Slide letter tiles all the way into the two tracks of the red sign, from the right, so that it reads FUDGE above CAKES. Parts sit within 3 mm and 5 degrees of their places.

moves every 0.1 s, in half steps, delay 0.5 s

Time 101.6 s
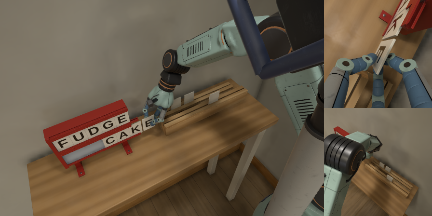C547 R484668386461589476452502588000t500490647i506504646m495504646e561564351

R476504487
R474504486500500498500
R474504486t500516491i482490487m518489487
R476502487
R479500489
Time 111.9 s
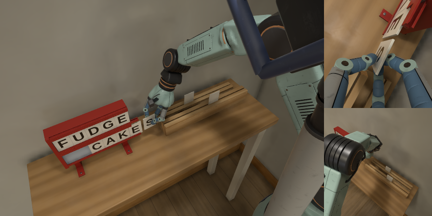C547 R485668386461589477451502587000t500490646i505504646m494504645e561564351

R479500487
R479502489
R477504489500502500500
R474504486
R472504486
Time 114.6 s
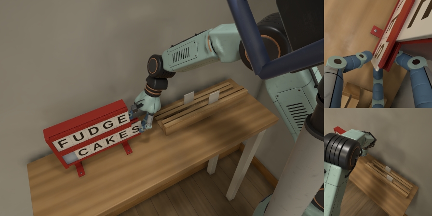C547 R474669381462589476455505589024t500480646i518510647m484509647e555567350

R521500511501534510500
R515500510501532510500
R511498509501532510500
R507498505502532512500
R502500500502532512500
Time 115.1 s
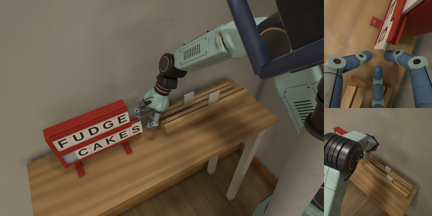C547 R480668385454587483469501595024t500480646i517510647m483510647e561562349

R494500497501532510500
R487500494501530510500
R481500487501520506500
R476502485
R470500484
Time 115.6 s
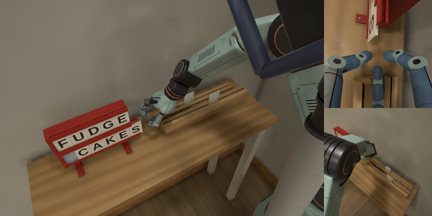C547 R482668387442581500498499600024t500480647i517510647m483510647e566557345

R468500484
R470500484
R472500484
R477500489
R485500492
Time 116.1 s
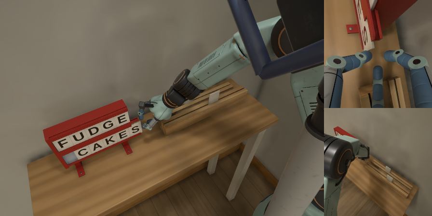C547 R477668384439579510513498599024t500480646i517510647m483510647e564557342

R493500495
R496498497
hold
hold
R513500508
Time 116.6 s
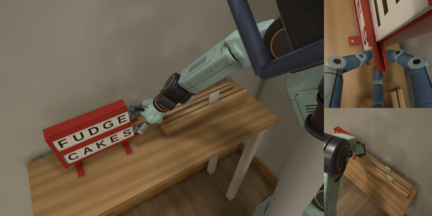C547 R470668381439579509513498599024t500480646i517510647m483510647e561558341

R528500514
R541496511506494501500
R548492504512488502500
R552484487516480502500
R550480470520474501500t500494500i505503500m494503500
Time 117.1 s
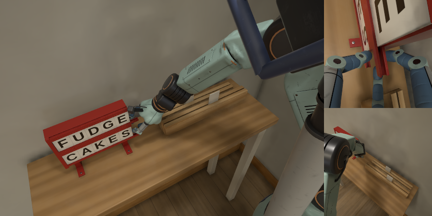C547 R471668381439579509513498599024t500480646i517510647m483510647e561558341

R543478461522472501500t500485500i514508500m486508500
R537480461524472501500t500486500
R534482460524470501500i509505500
R532482458522470501500
R530484456522470501500
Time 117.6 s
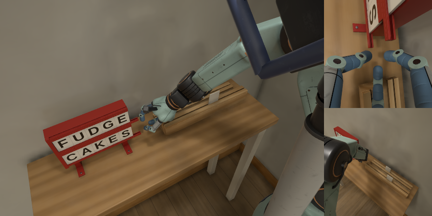C547 R483664380436577510499487599026t500479647i518510647m482510647e570553338

R530484454522472501500
R531486452522474501500
R528488453518476502500
R521492462512482502500
R514494474508490499500
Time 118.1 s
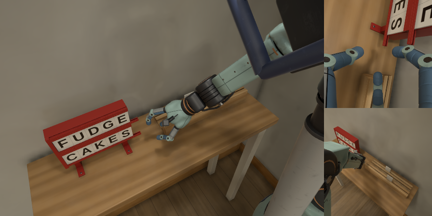C547 R492659368433574508474466590055t500465647i531518647m469517647e580547330

R508498487
R503500496500498500500
R500502500
hold
hold
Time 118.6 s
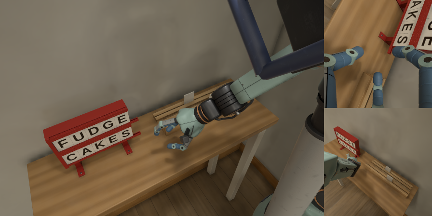C547 R498655358431572507459453578055t500465647i531518647m469518647e589544322

hold
hold
hold
hold
hold
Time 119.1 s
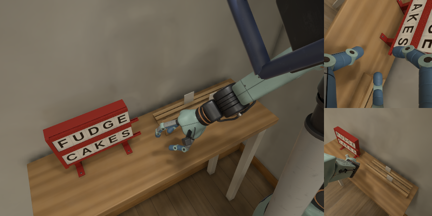C547 R499656357431572506458453578055t500465647i531518647m469518647e589544322

hold
hold
hold
hold
hold
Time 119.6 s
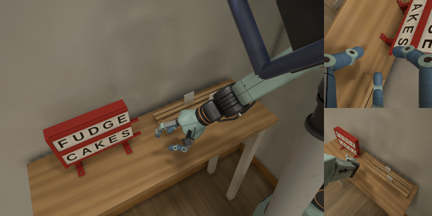C547 R499656357431572506459453578055t500465647i531518647m469518647e589544322

hold
hold
hold
hold
hold
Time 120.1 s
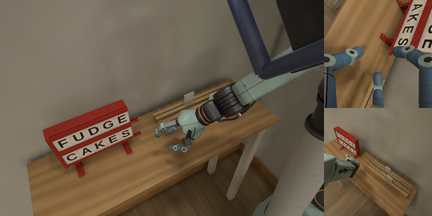C547 R499656357431572506459453578055t500465647i531518647m469518647e589544322

done
